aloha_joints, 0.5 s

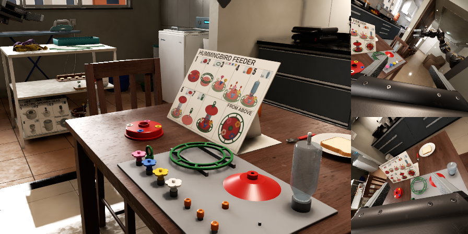R joints 37 98 -12 122 -57 -6 -35, 502 -514 457, 83 8 -55, -17 -91 -39, 110. L joints 38 38 -13 129 -58 14 -81, 443 97 412, 11 -99 -7, -92 -13 36, 110. Torso joints 758. Base. Camera -30 -921 422, 71 63 -31, 67 -75 0
[0.663, 0.661, -0.235, 2.246, -1.017, 0.249, -1.409, 1.00, 0.645, 1.705, -0.205, 2.136, -0.991, -0.098, -0.617, 1.00, 0.758, 0.000, 0.000, 0.000]

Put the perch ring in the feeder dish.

[0.662, 0.659, -0.233, 2.246, -1.020, 0.249, -1.411, 1.00, 0.879, 1.509, -0.690, 1.960, -0.855, -0.125, -0.765, 1.00, 0.758, 0.000, 0.000, 0.000]
